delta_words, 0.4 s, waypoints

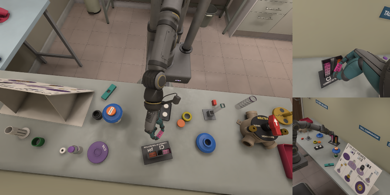R 66 522 84, 46 82 -34, -62 2 -79, 14, tips 13 20 104, 13 56 106, 6 38 52. Base. Camera 680, 3 91 42, 100 -3 0

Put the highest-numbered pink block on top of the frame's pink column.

R left 13 up 36 near 48 tipaway 1 cw 21 close 14t501515496i502486496m500500500 B500500500
